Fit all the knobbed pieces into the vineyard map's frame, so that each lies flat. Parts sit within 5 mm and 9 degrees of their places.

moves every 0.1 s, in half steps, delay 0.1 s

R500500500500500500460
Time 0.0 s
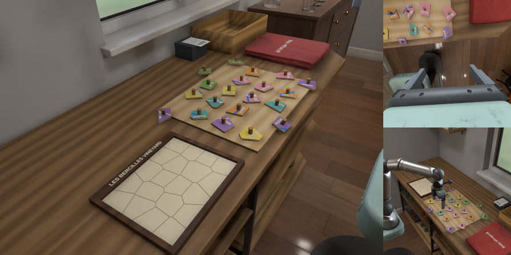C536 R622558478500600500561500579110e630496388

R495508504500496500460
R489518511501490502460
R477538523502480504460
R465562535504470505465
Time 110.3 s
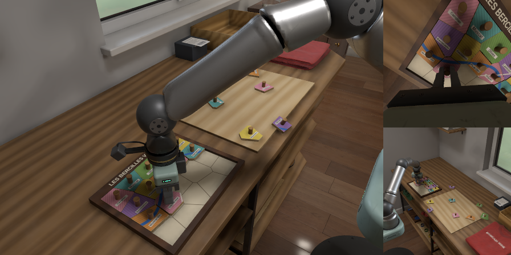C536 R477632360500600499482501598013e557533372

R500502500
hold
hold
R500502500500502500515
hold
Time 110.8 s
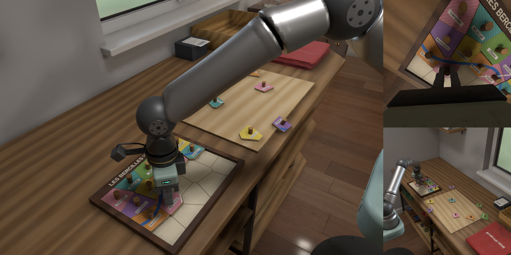C536 R477633360500600500482500598015e556533372

R500500500500500500500
hold
R500492500
R500480500
R502466504
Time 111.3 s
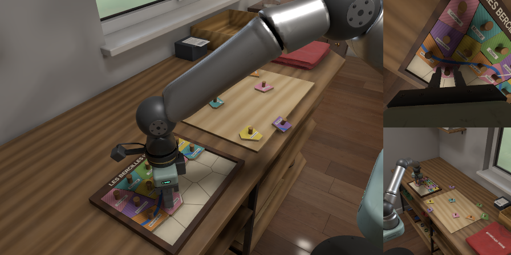C536 R477633360500600500482500598028e557533372

R504460514
R510468535
R520486561
R527496584
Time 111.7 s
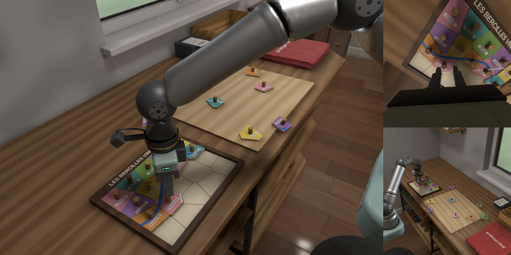C536 R478625363500600500482500598028e560529374

R532500600
R534498605
R535500607
R536500609
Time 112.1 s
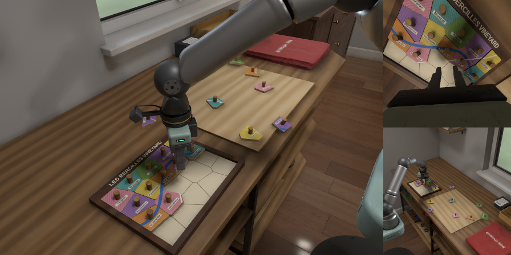C536 R485625384500600499482500598028e565524384

R536500609
R534498610
R534500610502502499500
R535502607
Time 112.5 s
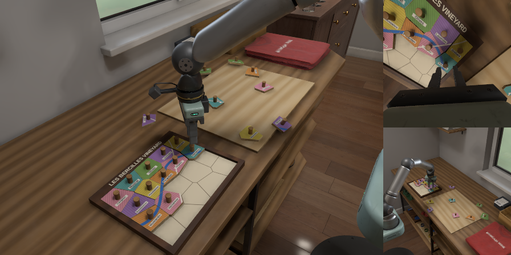C536 R492624408500600499482501598028e570521394

R535500607
R534500610
R533500608
R535500607
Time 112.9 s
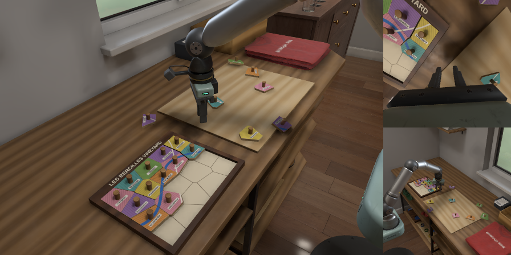C536 R500624432500600500483500599028e574522405

R535500607
R534500605
R531502598
R525504579
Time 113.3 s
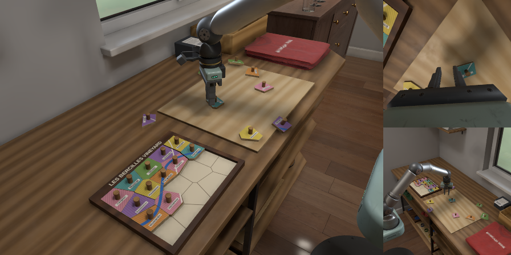C536 R508625456500600500483500599028e577525415

R516508554
R508510529
R505510511500502500500
R501506502
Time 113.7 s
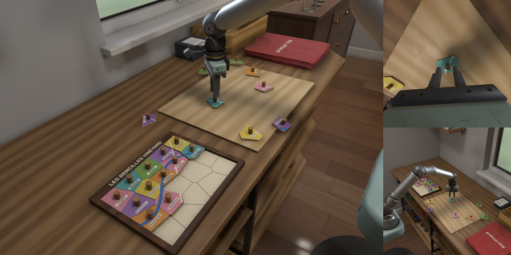C536 R512626469500600500483500599028e579529422

hold
hold
hold
R499510498
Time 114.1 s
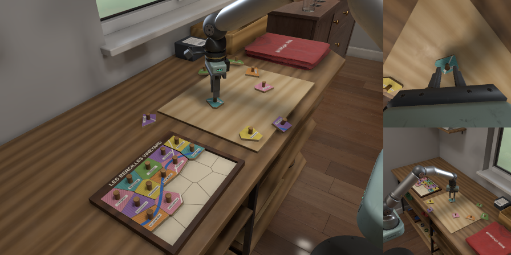C536 R512627469500600500484500599028e578529422

R499520498
R500524500499498498500
R500522500
R500518500500500500500
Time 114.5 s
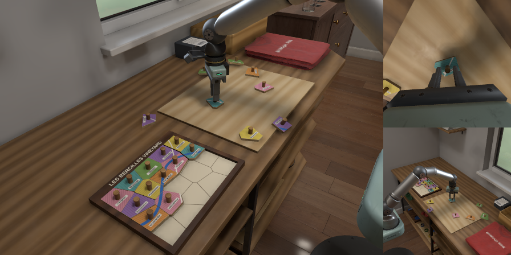C536 R512631469501600500483501599028e577530423

R500510500
R500504500
hold
R500500500500500500471
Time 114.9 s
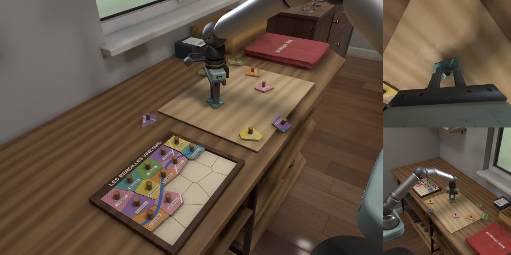C536 R512633469500600500483500599028e577532423

hold
hold
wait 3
R500486500
R499470498500502500500
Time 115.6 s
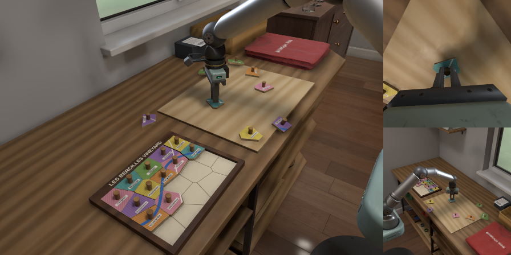C536 R512633469500600500483500599013e577532423

R497456493500510500500
R495454483500518500500
R487464455500526500500
R479480426500532500500
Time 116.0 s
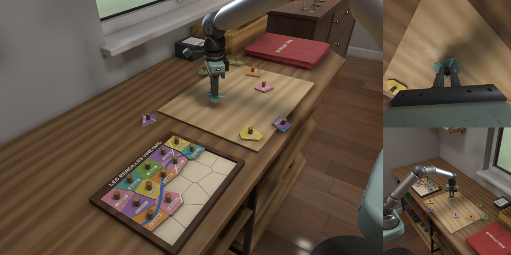C536 R511624467500600500491500600013e578528420

R470490404500532500500
R467496392499532498500
R464500385499532498500
R466502384500532500500
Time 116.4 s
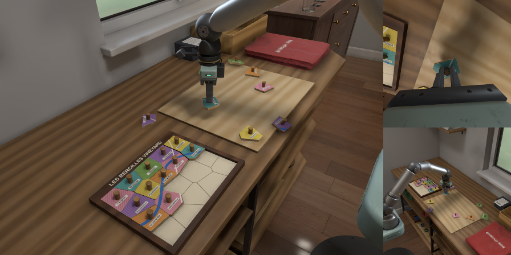C536 R505622447500600500515500599013e576522409

R466500384500532500500
R464500385500532500500
R466500384500534500500
R467500386498534501500
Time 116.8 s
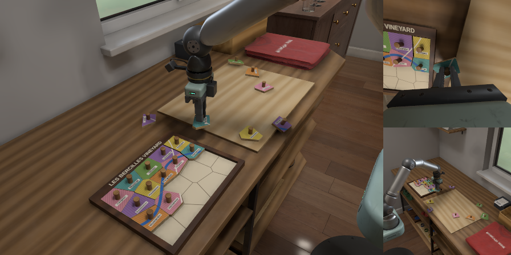C536 R497622422501600500539500592013e572520395

R464500385498532501500
R464500385500532500500
R467500386500532500500
R468500390500532500500
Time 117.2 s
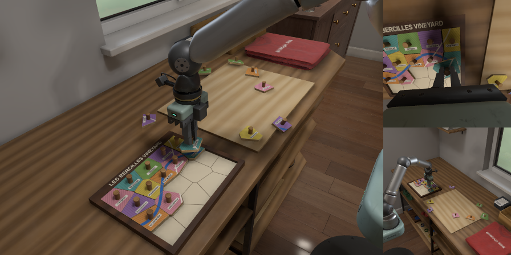C536 R489622396500600500561500579013e568521383

R471506406500532500500
R477514427500530500500
R487522460501522502500
R495530483501512502500
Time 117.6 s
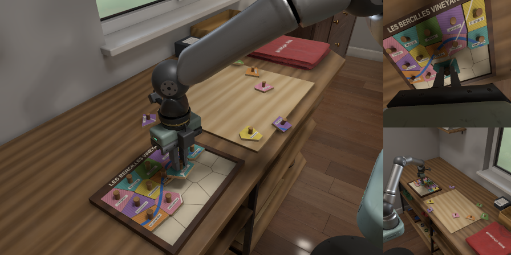C536 R483623375501600500578500562013e564524372

R498528496
R500522500
R500512500
R500504500
